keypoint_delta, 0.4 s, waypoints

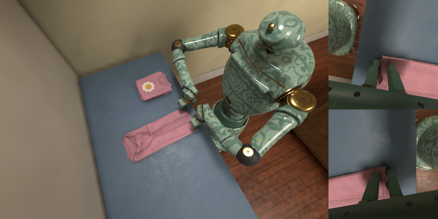R 123 956 497, -6 100 -3, 90 7 43, 19. L 191 956 364, -5 100 -4, -89 -6 -44, 19. Base. Camera 971, -2 89 46, 100 2 0

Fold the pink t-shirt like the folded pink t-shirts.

R493502497513501506490498496 L494502496511501506488500495 B500500500
